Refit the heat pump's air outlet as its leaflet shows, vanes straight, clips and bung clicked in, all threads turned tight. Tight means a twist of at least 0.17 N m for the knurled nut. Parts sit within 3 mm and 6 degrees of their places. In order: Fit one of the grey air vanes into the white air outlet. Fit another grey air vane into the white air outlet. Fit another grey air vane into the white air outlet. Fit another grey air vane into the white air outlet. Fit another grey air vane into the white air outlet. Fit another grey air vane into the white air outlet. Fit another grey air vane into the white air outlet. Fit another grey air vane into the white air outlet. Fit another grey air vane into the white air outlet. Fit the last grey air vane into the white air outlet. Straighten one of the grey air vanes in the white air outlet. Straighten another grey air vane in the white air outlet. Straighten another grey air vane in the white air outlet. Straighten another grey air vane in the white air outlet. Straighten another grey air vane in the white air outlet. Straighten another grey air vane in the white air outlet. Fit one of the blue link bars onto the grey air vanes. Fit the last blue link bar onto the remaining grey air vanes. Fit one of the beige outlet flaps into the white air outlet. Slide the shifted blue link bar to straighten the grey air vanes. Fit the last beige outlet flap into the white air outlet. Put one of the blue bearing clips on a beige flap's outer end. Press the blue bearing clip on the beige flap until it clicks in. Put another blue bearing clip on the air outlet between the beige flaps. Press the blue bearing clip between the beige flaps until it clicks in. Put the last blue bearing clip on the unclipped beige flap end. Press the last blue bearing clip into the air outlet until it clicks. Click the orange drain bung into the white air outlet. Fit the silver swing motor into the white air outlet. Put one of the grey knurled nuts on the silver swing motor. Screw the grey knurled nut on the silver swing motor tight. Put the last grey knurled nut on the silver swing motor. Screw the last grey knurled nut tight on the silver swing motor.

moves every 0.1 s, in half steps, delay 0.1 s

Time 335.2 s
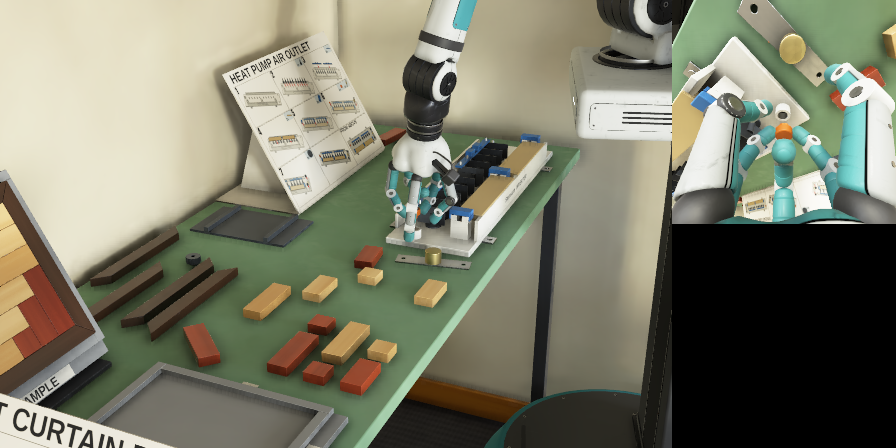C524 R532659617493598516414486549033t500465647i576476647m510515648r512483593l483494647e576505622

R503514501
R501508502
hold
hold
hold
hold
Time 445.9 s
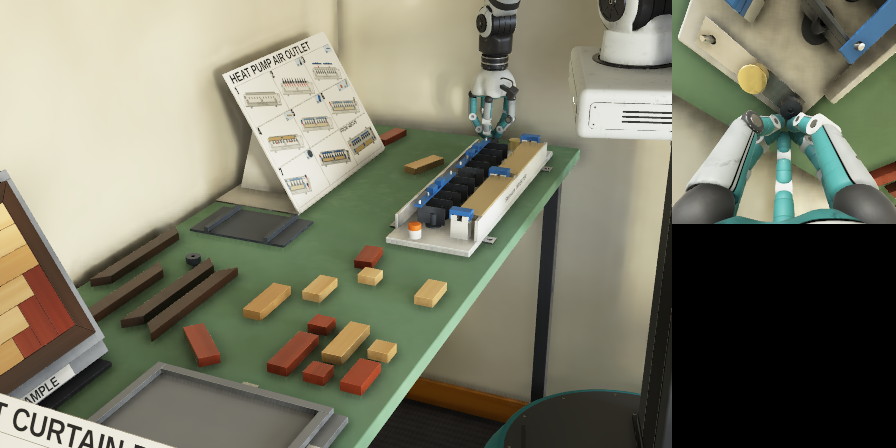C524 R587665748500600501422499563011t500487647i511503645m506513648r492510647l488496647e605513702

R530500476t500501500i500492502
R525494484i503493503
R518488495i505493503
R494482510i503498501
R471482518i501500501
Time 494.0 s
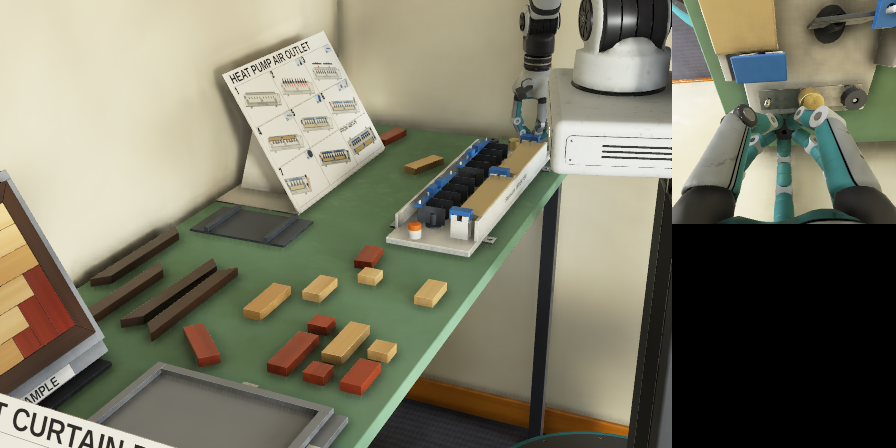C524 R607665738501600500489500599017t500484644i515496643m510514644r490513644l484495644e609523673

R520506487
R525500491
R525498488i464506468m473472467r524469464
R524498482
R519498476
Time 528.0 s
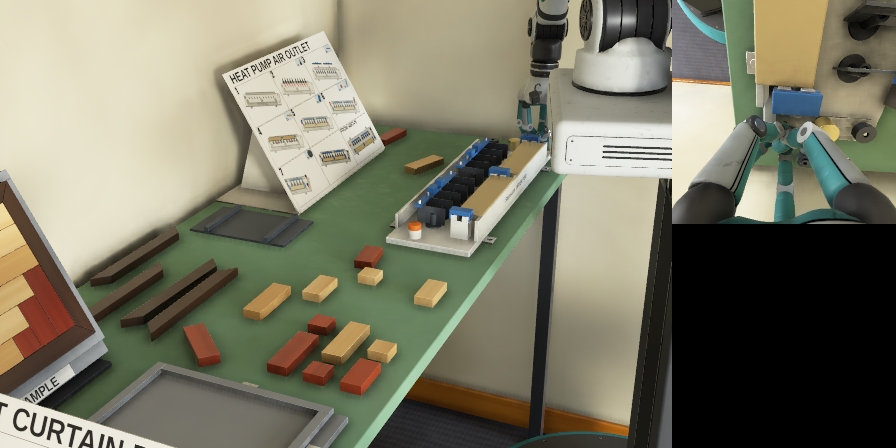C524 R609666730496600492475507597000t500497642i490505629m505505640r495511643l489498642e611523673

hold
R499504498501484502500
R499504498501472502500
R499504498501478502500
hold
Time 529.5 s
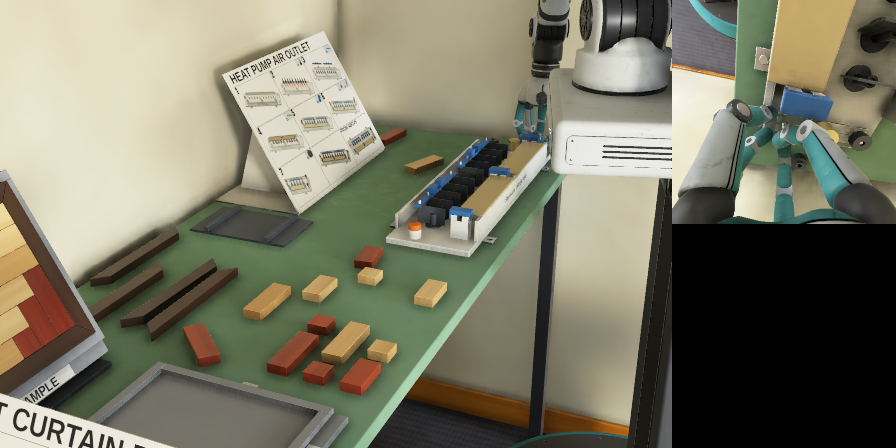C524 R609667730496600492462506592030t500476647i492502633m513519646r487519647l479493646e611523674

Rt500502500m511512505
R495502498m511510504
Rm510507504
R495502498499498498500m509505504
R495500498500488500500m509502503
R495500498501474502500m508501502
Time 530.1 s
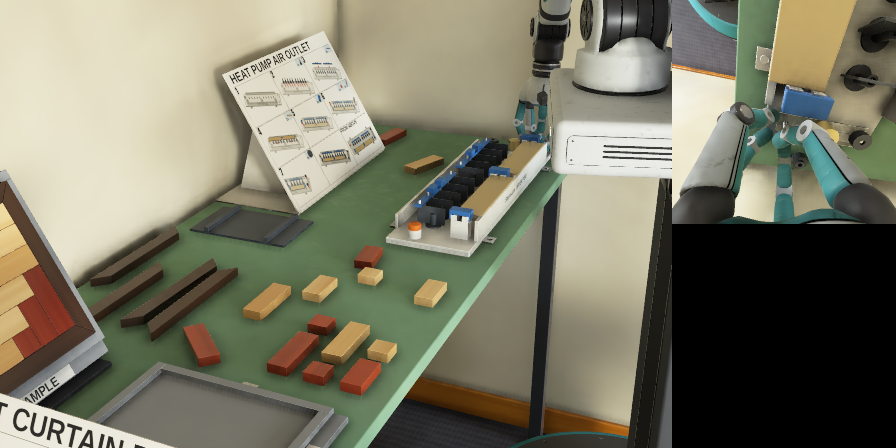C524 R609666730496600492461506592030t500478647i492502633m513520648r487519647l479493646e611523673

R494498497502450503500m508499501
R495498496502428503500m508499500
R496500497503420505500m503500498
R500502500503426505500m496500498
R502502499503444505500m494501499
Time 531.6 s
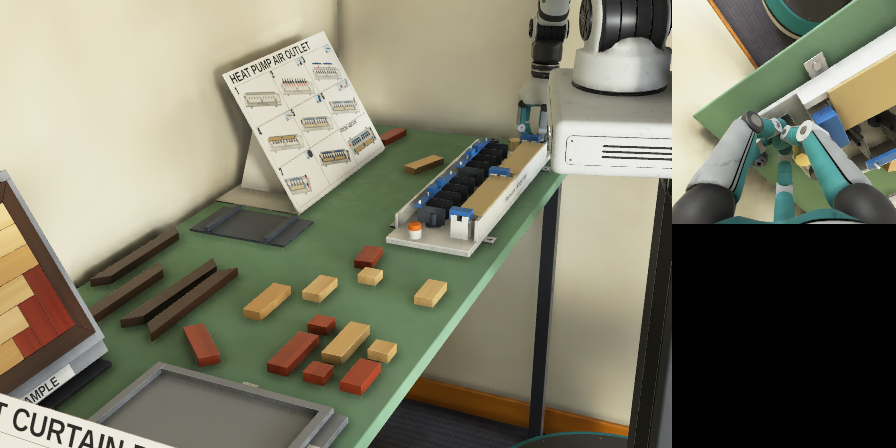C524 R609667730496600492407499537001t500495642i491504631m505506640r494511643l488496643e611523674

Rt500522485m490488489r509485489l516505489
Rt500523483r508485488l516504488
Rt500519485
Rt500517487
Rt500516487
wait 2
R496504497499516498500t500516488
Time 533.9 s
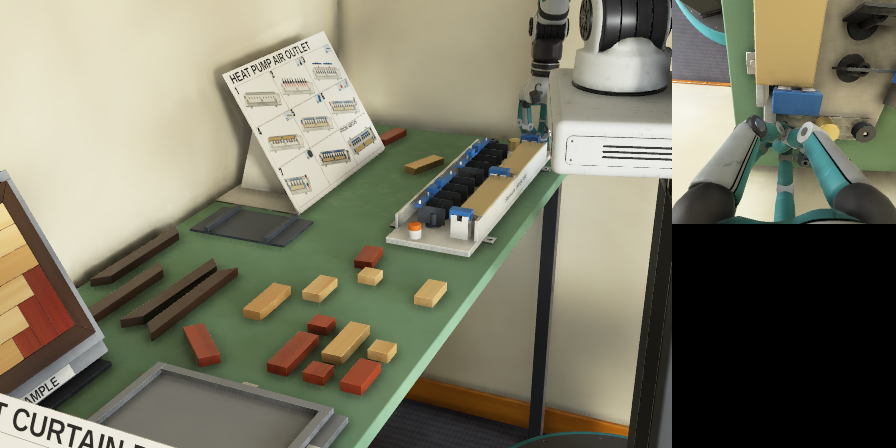C524 R609666730496600491475507597000t500497642i490505629m505506640r495511643l489498642e611523673

R497504499501472502500
R498504497501478502500
hold
R499504498
hold
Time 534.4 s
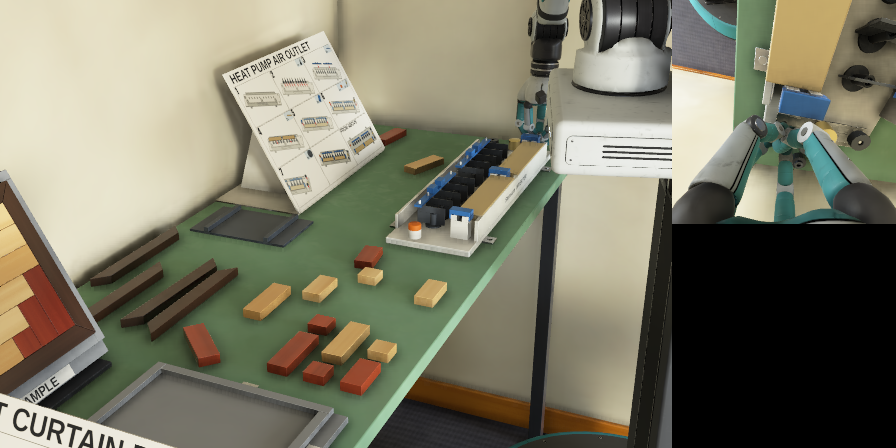C524 R608666730496600491462507592000t500497642i490505629m505506640r495511643l489498642e611523674

Rt500501498m502505505r496502503l497498503
Rt500482504m508512506r492507504l490495504
hold
Rt500483503
Rt500486503m504506502l497499501
Rt500495501m506509503
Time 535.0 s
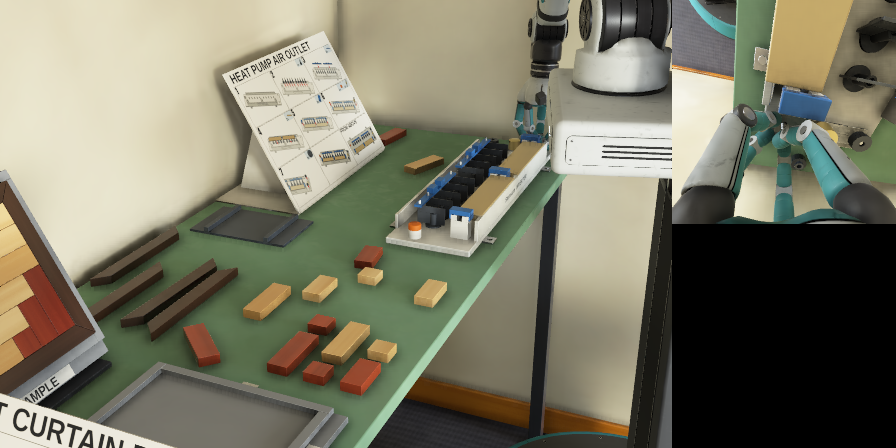C524 R609667730496600491463507592025t500479645i492502633m511515645r487518647l479493646e611523674

Rt500500501m508511504
Rm509513505
Rt500503500m510513505
Rm510512505
Rm509510504
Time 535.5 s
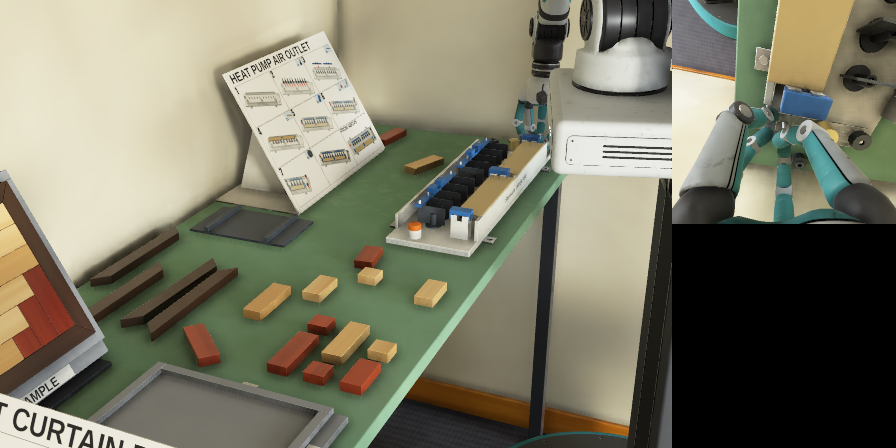C524 R609666730496600491463506593030t500477647i492502633m513519647r487518647l479493647e611523674

Rm509509504
Rm508506503
Rm507505502
R495500498500496500500m506503501
R495496498500488500500m505502501
R497488499501466502500m505501501
R498482501502450503500
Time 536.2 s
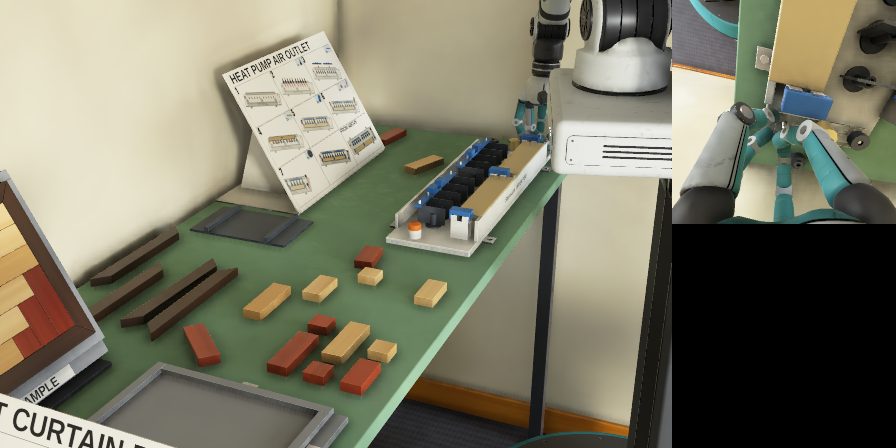C524 R609666730495600491459506591029t500478647i492502633m514519647r487518647l479493647e611523673

R502472508502456503500m501500500
R508464514501472502500m497499499
R509464516m496499499
R508470514500496500500
R505482509
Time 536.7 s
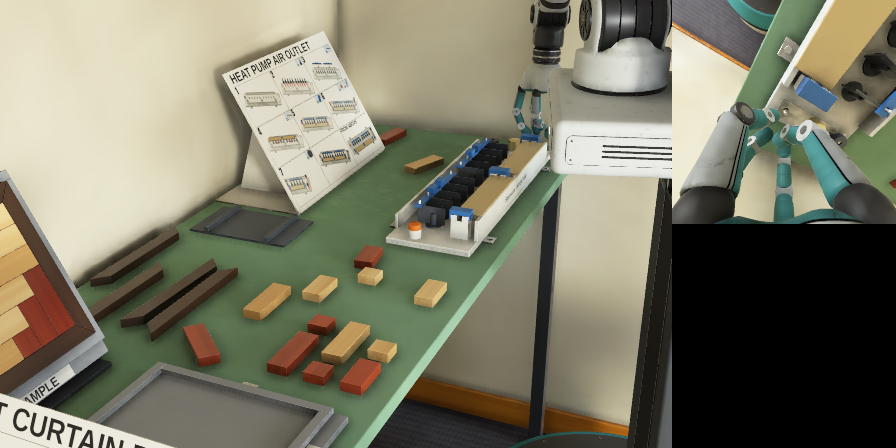C524 R610658733496600491433504574030t500478647i492502633m515519647r487518647l479493647e612519671

hold
hold
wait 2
R499500498502504499500t500499500i530491514l499500500
R499500498502508499500
R500500500502512499500
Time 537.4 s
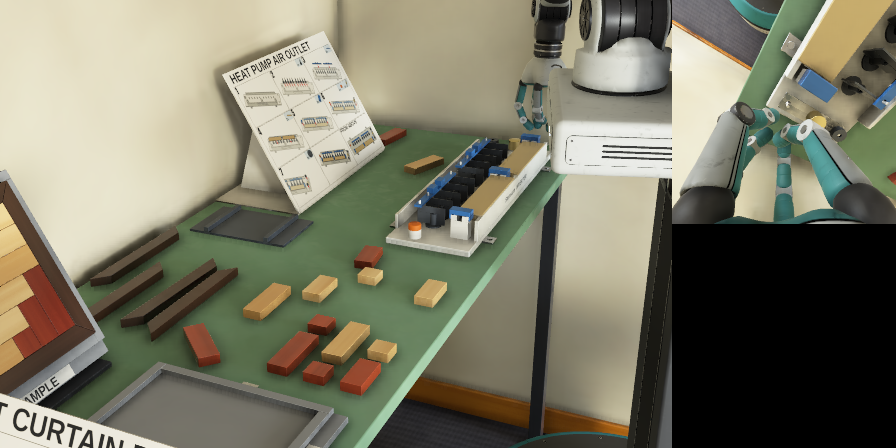C524 R610657734496600492434503575029t500478647i497500636m514519647r487518647l479493647e612519671

R500500500502516499500
R500500500503522496500
R499500503503526496500
R499502503503528498500
R499502503503530498500
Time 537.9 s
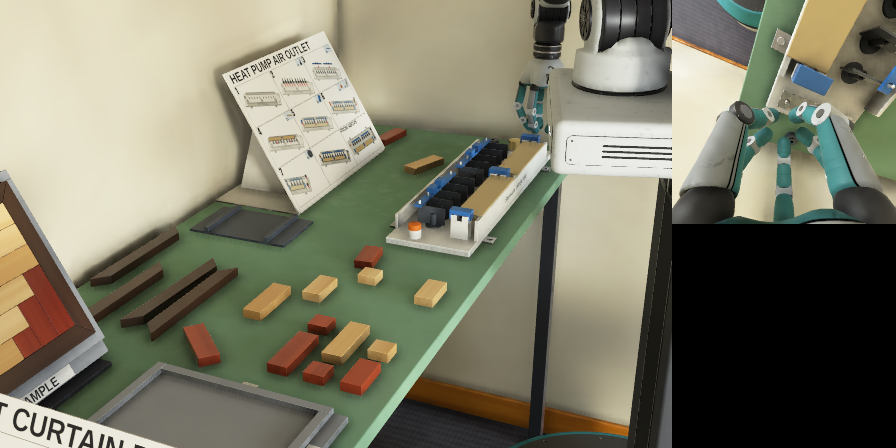C524 R610658735497600494450503587030t500477647i522493647m514519647r487518647l478493647e611519671

R501500502504530495500
R499500503504530495500
R498502501503528498500
R498502501503526498500
R500502500503524496500
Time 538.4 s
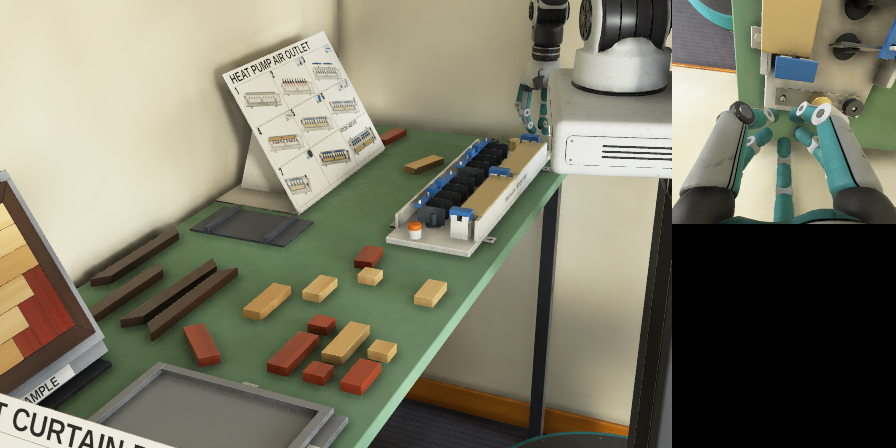C524 R610659736498600498476501597030t500477647i522493647m514519647r487518647l478493647e611518670

R498500501503520496500
R500500500502514499500
R500498500502508499500
hold
hold
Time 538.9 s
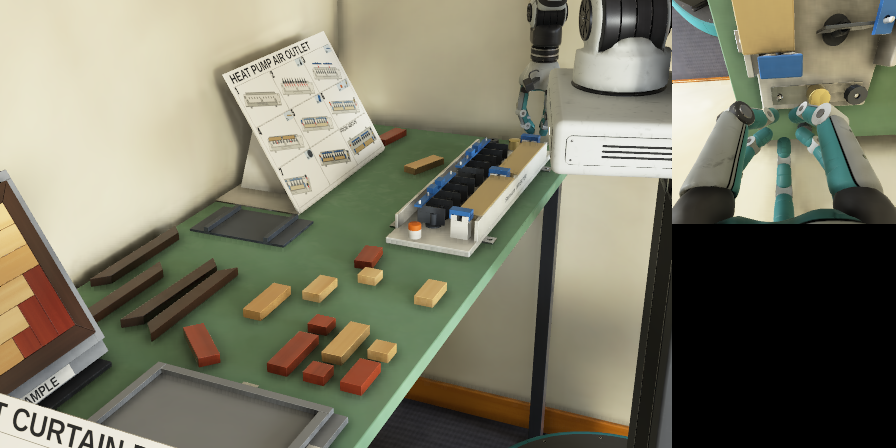C524 R610659736500600500489500599030t500477647i522493647m514519647r487518647l478493647e610518670

R499500498500500500500
hold
hold
hold
R497510502t500504500i496501500m497497500r502497500l503501500
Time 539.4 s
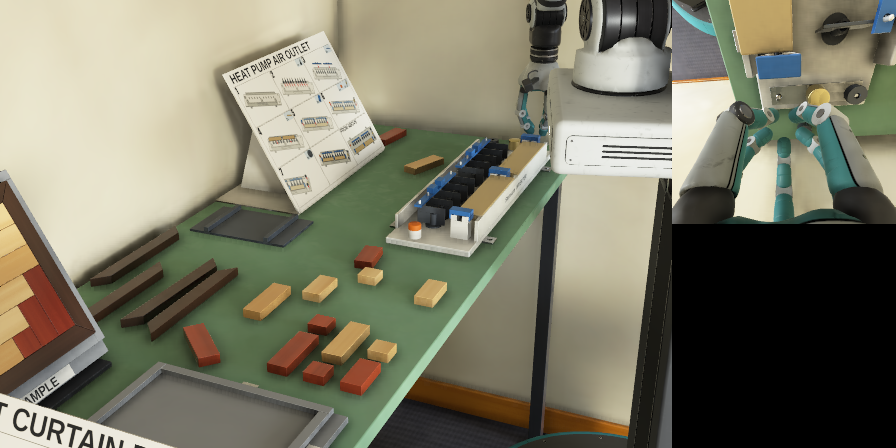C524 R610659736500600500489500599030t500477647i522493647m514519647r487518647l478493647e610519670

R493520504t500507500i493502500m495494500r503495500l507502500
R493516504t500508500i494502500m496495500r503495500l510503500
Ri494502500m496495500r504495500l505502500
Rt500505499i494502499m497495499r504495499l505502499
R501498497t500507496i489504494m493490494r507491494l510503494
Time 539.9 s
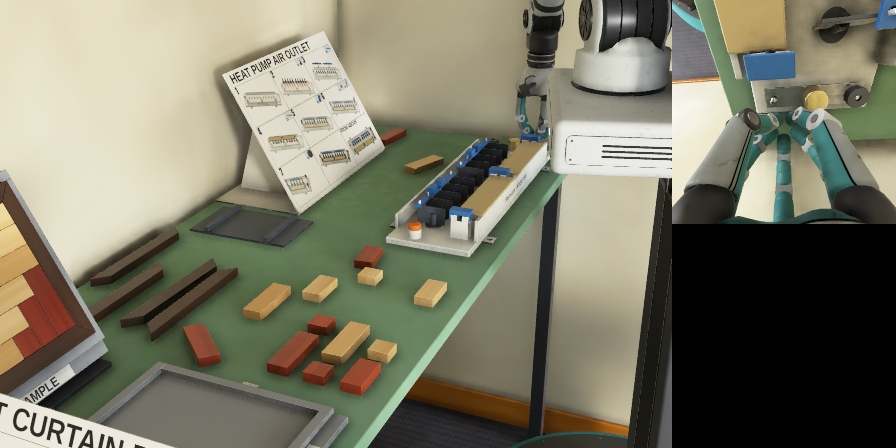C524 R609662737500600500489500599015t500485647i515495647m509513647r491513647l486496647e610521672

Rt500501500i498501500m499498500r501498500l502500500
R499500498t500503498i495502497m497496497r503496497l505501497
R491508505t500501500i497501499m498497499r502497499l502501499
R485518506t500500501i500500501m500500501r500500501l500500501
R491520496t500499500i498501499m499499499r501499499l501501499
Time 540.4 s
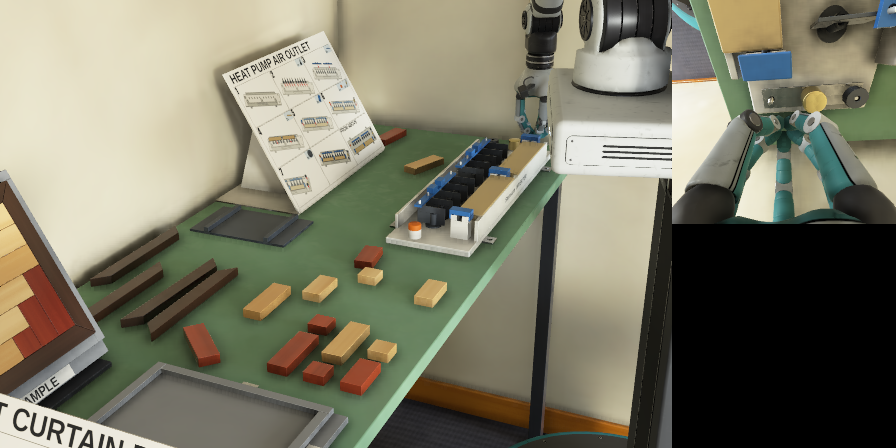C524 R607664738500600500489500599008t500488646i511496646m507510646r493509646l488496646e609523674

R501514486t500502499i495502498m497496498r503497498l504501498
R515506485t500501500i500500499m500500499r500501500l501500500
R524500489i501500500m500500501r500501501l500500501
R526498490
R523498485
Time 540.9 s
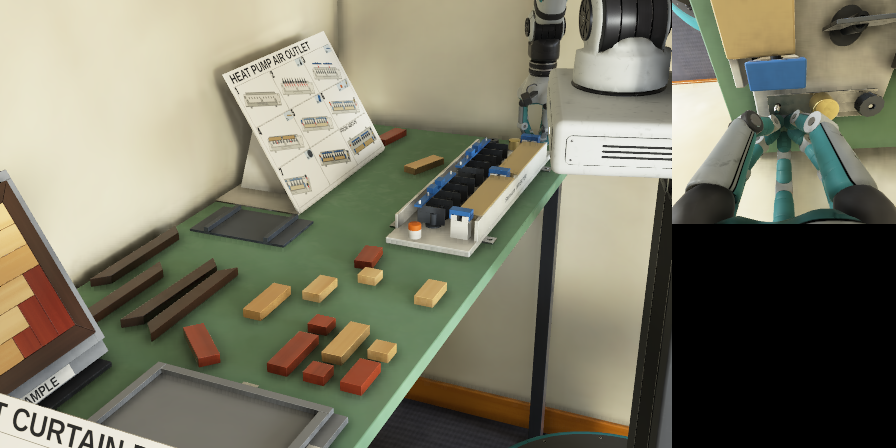C524 R611666736500600500489500599009t500488647i512496647m508510647r493510647l488496647e611523673

R520498478i499500500
R518498474m500499499
R512498473
R507498471
R508492477
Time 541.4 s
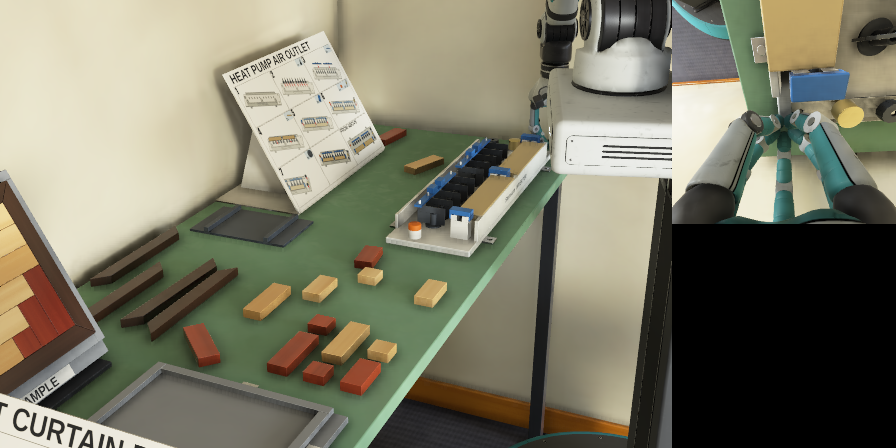C524 R615666730500600500489500599009t500487647i512496647m508510647r493510647l488496647e613520672

R510486490
R503482510
R493482532
R476488543
R462496539
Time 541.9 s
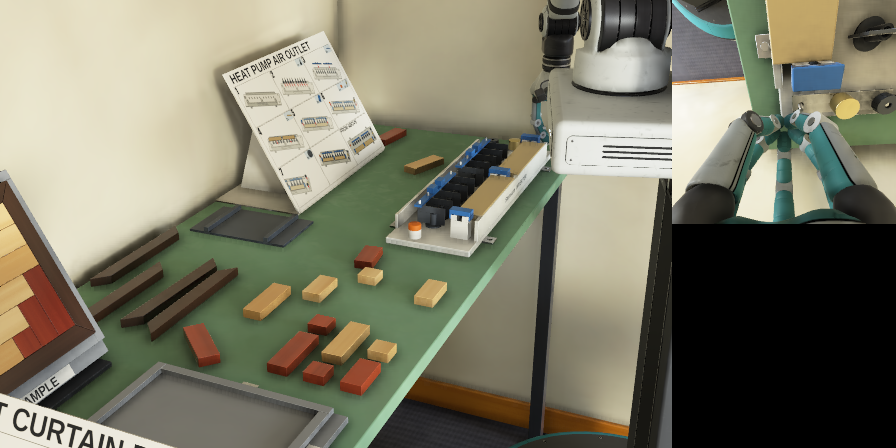C524 R614663734500600500489500599009t500487647i512496647m508510647r493510647l488496647e612520671

R458506531
R462512519
R479516500
R499512487
R515508485
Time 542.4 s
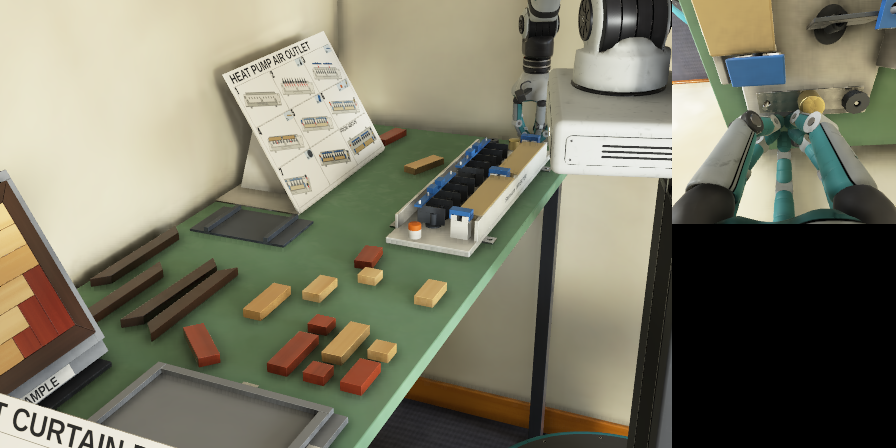C524 R607666738501600500489500599009t500488647i512496647m508510647r493511647l488496647e609523674

R524502489
R525498488
R525498484
R521498479
R516498475
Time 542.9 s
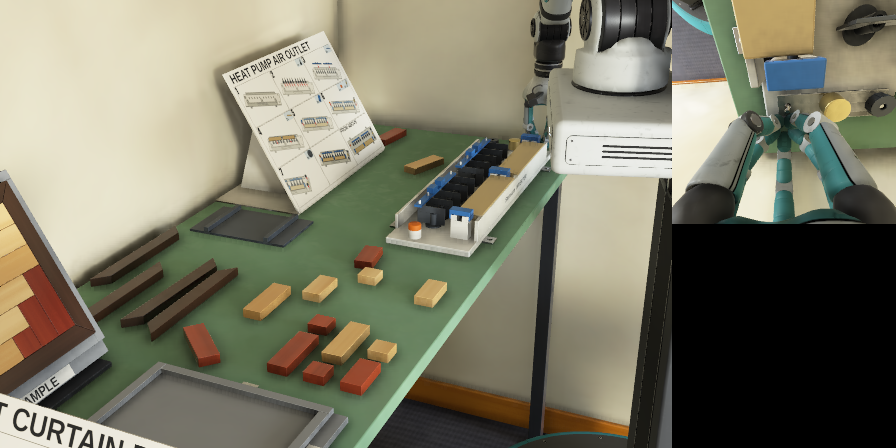C524 R613667733500600500489500599009t500488647i512496647m508510647r493510647l488496647e612522673

R511498471
R507498471
R508492477
R510484490
R504482511
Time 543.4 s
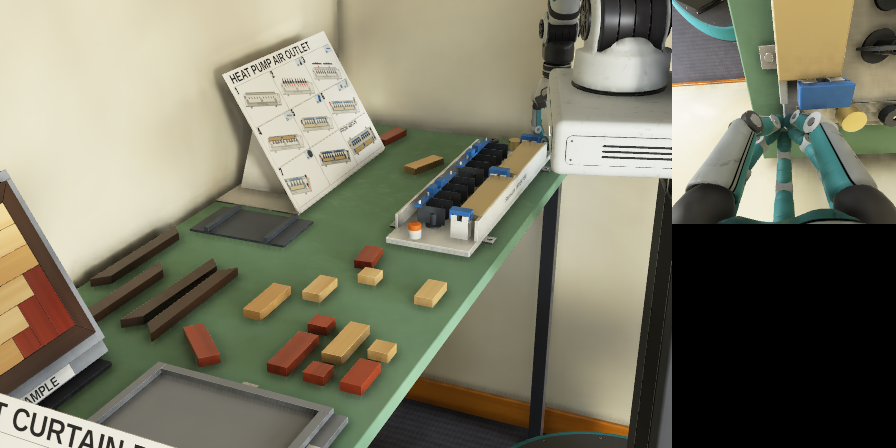C524 R616665728500600500489500599009t500488647i512496647m508510647r493510647l488496647e614518670

R493482532
R475488541
R462496539
R459506530
R464512518
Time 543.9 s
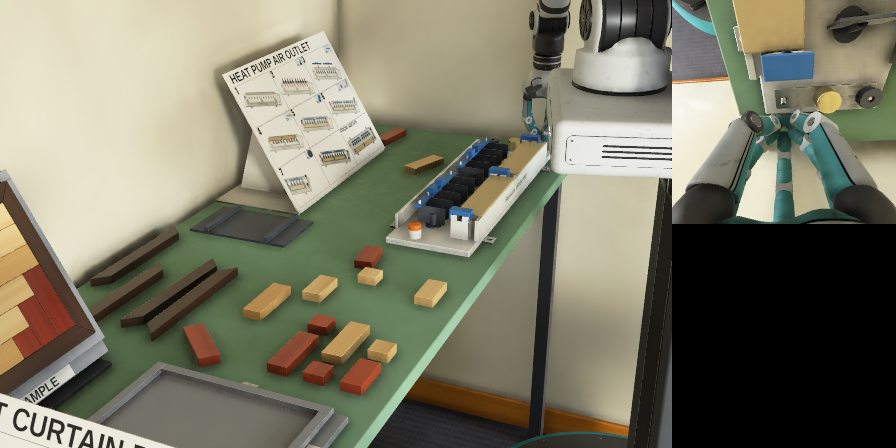C524 R610663737501600500489500599009t500488647i512496647m508510647r493510647l488496647e610522673

R479516500
R498514488
R515508485
R524502489
R525498488
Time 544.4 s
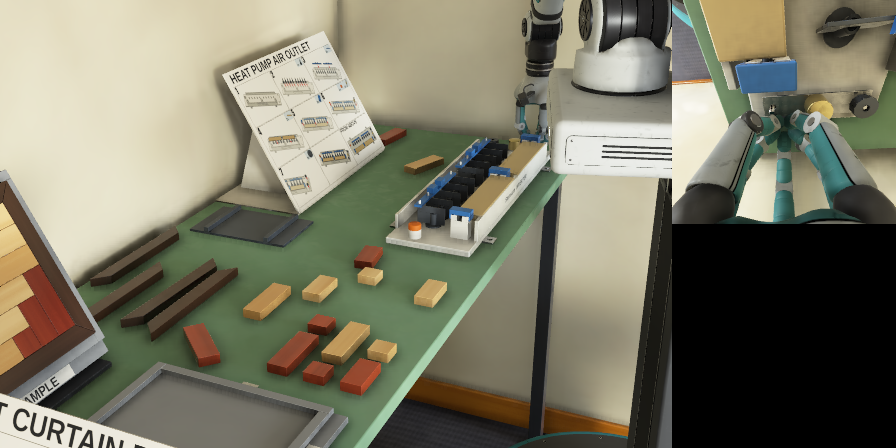C524 R609667736500600500489500599009t500488647i512496647m508510647r493510647l488496647e609523674

R525498484
R521498479
R516498475
R511496471
R507498471
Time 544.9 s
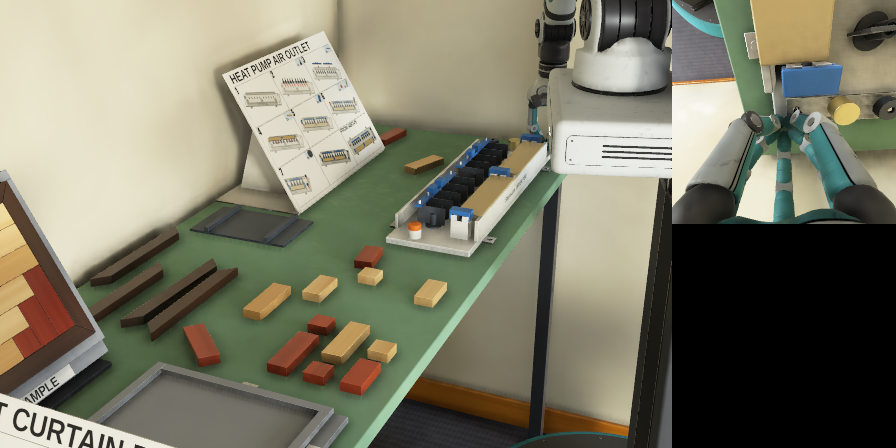C524 R615666731500600500489500599009t500488647i512496647m508510647r493510647l488496647e613521672

R509492479
R509484488
R502476499
R491474509
R490480510
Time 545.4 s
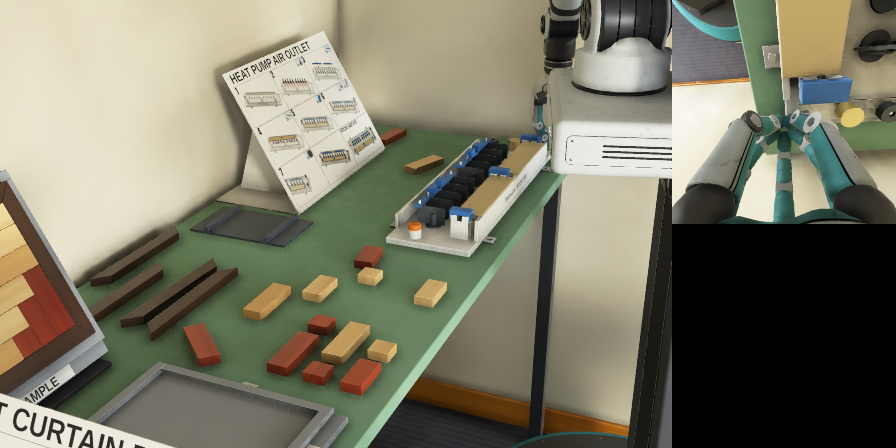C524 R616662729500600500489500599009t500488647i512496647m508510647r493510647l488496647e613517669

hold
hold
hold
R485492502
R472488507500498500500
R472492511500486500500
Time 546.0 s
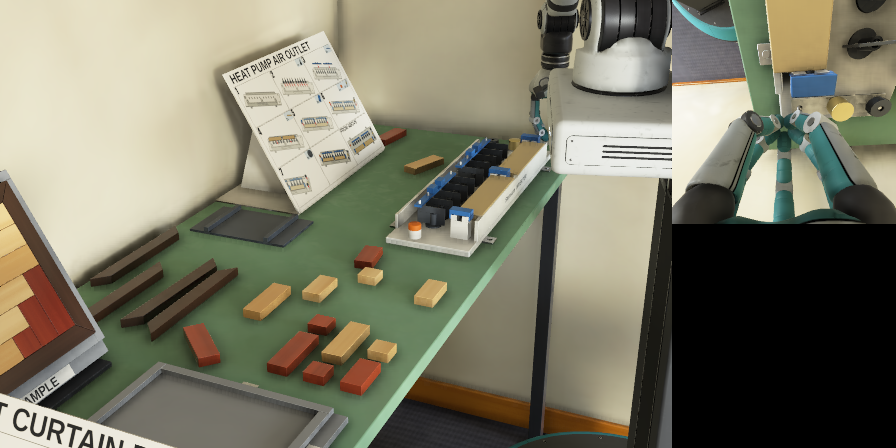C524 R613660730500600500489500599009t500488647i512496647m508510647r493510647l488496647e611516669

R481500511500474500500
R490500506500478500500
hold
hold
hold
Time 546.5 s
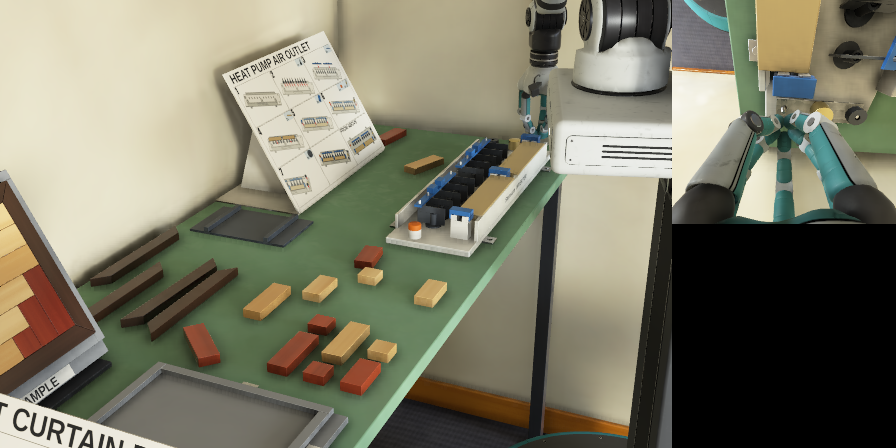C524 R609660732501600500476500597009t500488647i512496647m508510647r493510647l488496647e610517669

Rt500491500i491503496m505507500r494507500l492497500
Rt500490500i483506489
Ri483506489m505507500r495507500l492497500
Ri484505487
Ri485504486
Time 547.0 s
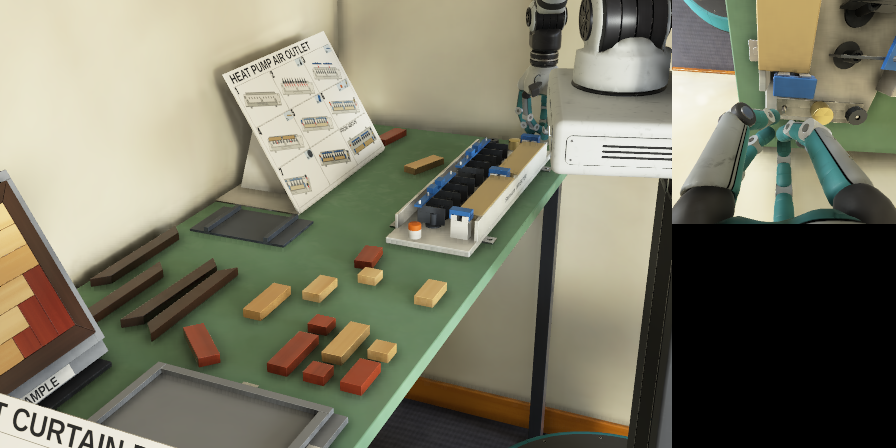C524 R609660732500600500476500597027t500478647i494502636m513517647r487517647l480493647e610517669

Ri488504487
Ri492503489l499500500
Ri495502492
Ri497501493
Ri498501493
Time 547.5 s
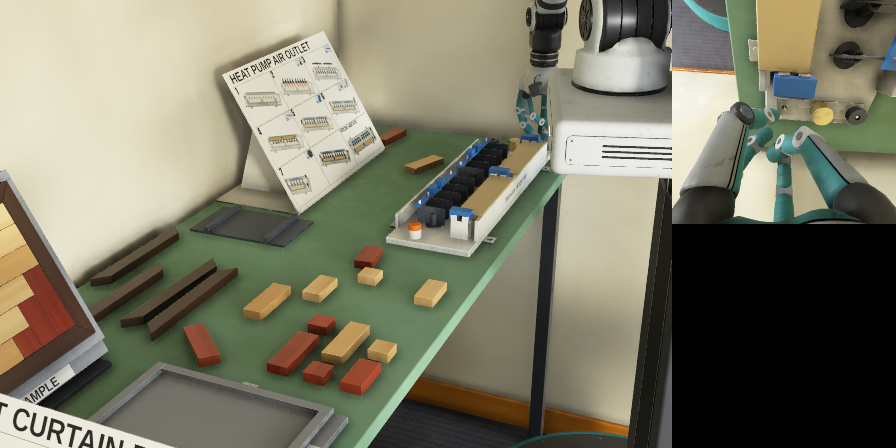C524 R609660732500600500476500597029t500478647i481506619m513518647r487518647l479493647e610517669

Ri498500494
Ri499500494
R499500498498498501500i499500494
R500500500492484507500i499500494
R502498499485468511500i500500494
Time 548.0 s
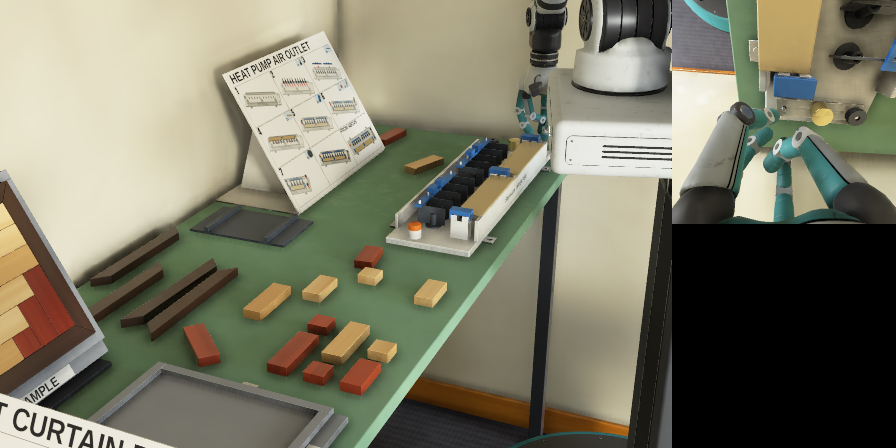C524 R609660732499600497471502596029t500478647i479507609m513518647r487518647l479493647e610518670

R502498499489448509500i500500494
R499500498497434506500i500500494
R498502497501428506500i500500494
R497504495504428507500i500500494
R496510493504438507500i501500494
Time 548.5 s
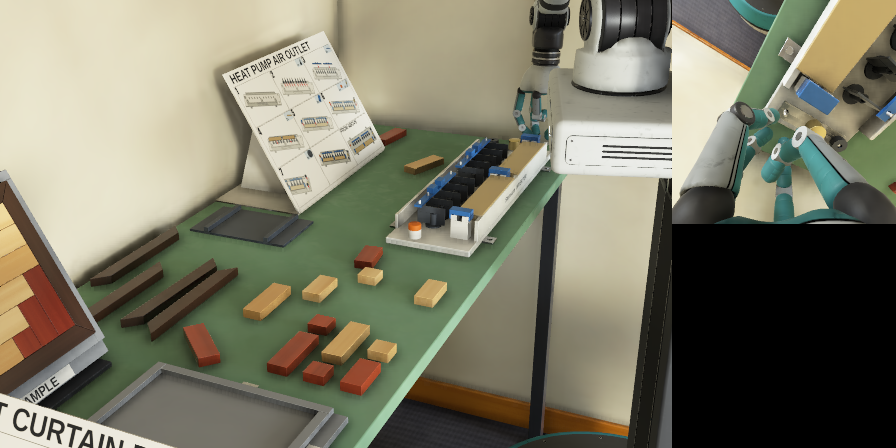C524 R609661732496600491423502564029t500478647i479507600m513518647r487518647l479493647e611520672

R497514490503450505500i501500494
R497516490501464502500i501500495
R497516490501476502500
R497514495
R498512497
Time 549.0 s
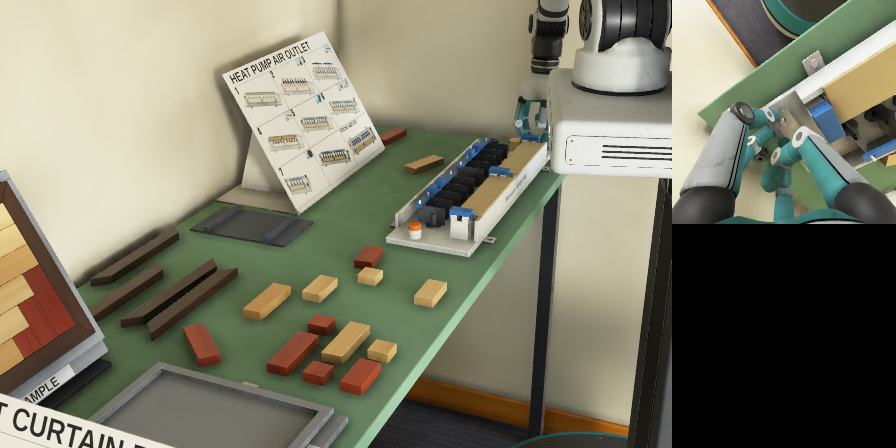C524 R608666730495600491407499538029t500478647i480507593m513518647r487518647l479493647e611522673

R499508498
R501504497
hold
hold
R499500498
hold
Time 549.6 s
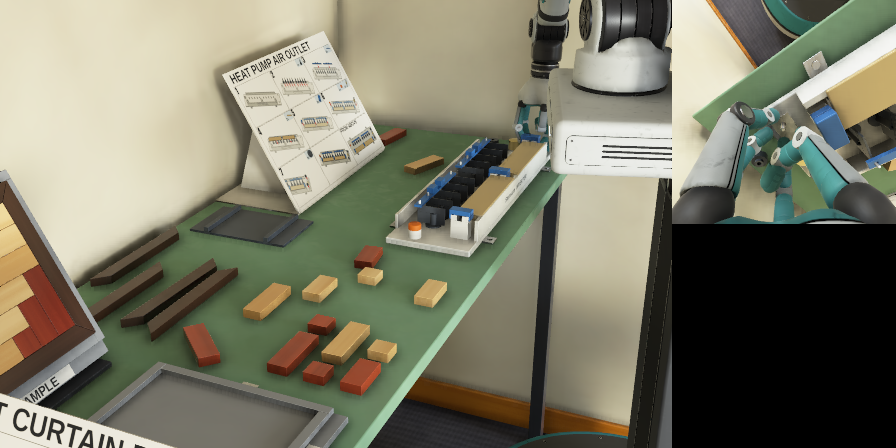C524 R608667730495600492408499538029t500478647i480507593m513518647r487518647l479493647e611523674

hold
hold
Rt500517497m494492499r505492499l509503499
Rt500523491m489485490r510485490l517506490
Rt500524489m489485490r510485490l517506490
Rt500525483m490486489r510486489l517505489
